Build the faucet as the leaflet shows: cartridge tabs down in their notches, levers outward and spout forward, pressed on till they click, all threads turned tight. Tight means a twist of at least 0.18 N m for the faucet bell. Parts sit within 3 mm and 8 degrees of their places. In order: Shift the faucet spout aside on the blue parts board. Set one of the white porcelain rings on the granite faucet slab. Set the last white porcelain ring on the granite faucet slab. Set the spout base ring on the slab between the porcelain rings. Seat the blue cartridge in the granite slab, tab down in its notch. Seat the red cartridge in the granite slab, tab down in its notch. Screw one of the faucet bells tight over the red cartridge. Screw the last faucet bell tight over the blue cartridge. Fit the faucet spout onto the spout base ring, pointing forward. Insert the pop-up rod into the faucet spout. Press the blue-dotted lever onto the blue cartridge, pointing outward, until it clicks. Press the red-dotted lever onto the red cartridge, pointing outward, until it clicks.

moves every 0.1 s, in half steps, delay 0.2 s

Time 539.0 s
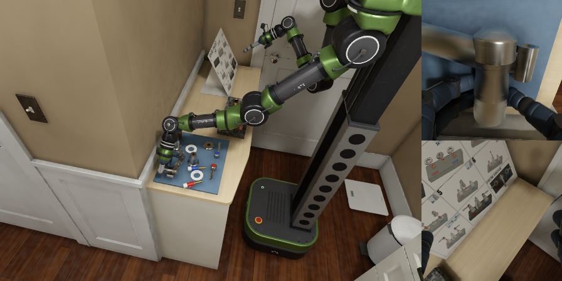C546 R572678616466577554585500553126t500425646i512574647m488574647e640674525 L456742434486599503477500403027t500522643i512478646m488477646e547652439

L502498501500500500500t500475491i500524489m500526490
Lt500491497i500509497m500509497
Lt500501500i500499500m500499500
Lt500502500i500498500m500498500
Lt500502500i500497500m500497500
L504498499t500503500i500496500m500497500
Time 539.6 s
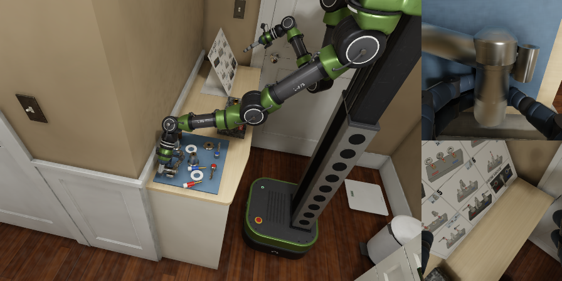C546 R572678616466577554585500553126t500425646i512574647m488574647e640674525 L456742434486599503477500403029t500523644i512477647m488477646e547652439

Lt500514501i500487500m500487500
Lt500516501i500487500m500487500
Lt500511501
Li500495500
hold
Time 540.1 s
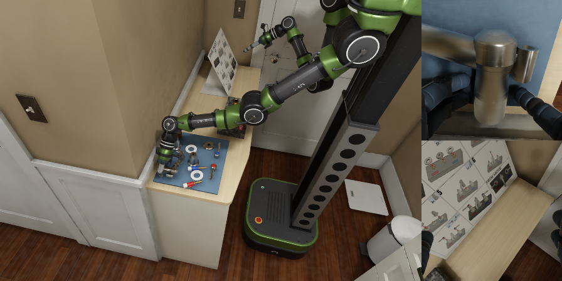C546 R572678616466577554585500553126t500425646i512574647m488574647e640674525 L456742435486599504477500403048t500533645i512468647m488468647e547652439

hold
L504494499
L506474499
L511452502
L525430517
L544424539499502496500
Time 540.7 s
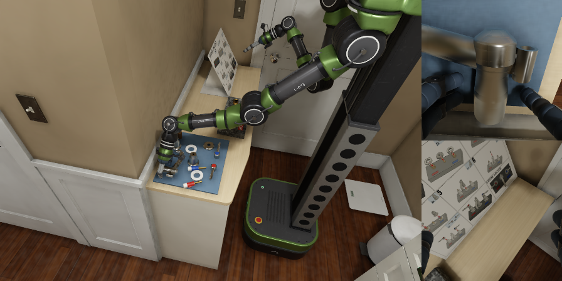C546 R572678616466577554585500553126t500425646i512574647m488574647e640674525 L456741435487599504477500403062t500540645i512461647m488461647e548652439

L564436567498504492500
L578454590497504488500
L586474609497506486500
L588488614499506486500
L586496617499506486500
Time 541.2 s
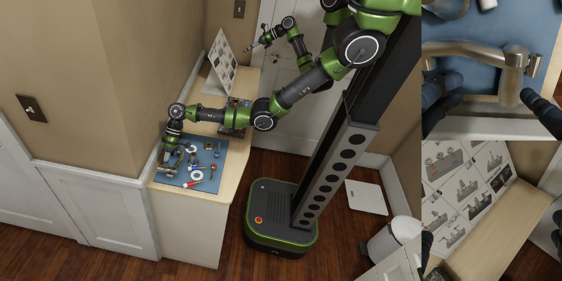C546 R572678616466577554585500553126t500425646i512574647m488574647e640674525 L465729443489599503476500403062t500540645i512461647m488461647e559660441

L583504612499504486500
L572510594497504488500
L557516573
L535512543499502494500
hold
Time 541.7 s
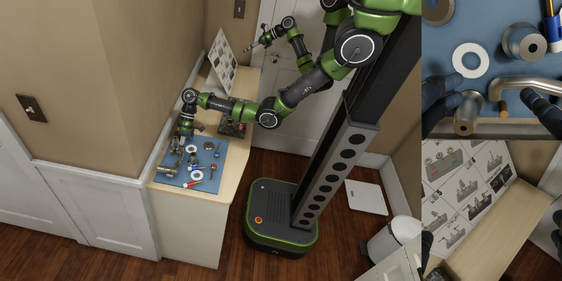C546 R572678616466577554585500553126t500425646i512574647m488574647e640674525 L481728465498600501472501404062t500540645i512461647m488461647e567664448

L506502507
L502500501502500500500
hold
hold
L501520498
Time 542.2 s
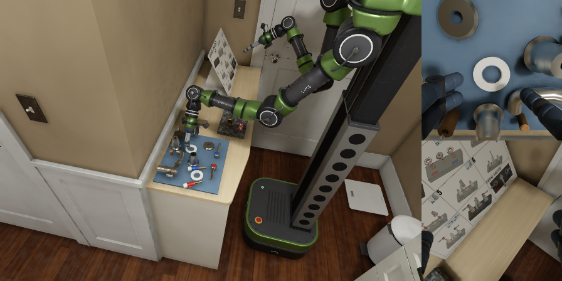C546 R572678616466577554585500553126t500425646i512574647m488574647e640674525 L485730471501600500471501404062t500540645i512461647m488461647e568664450

L500542498
L500560498
L500564498
L501558498500500502500
L501548498
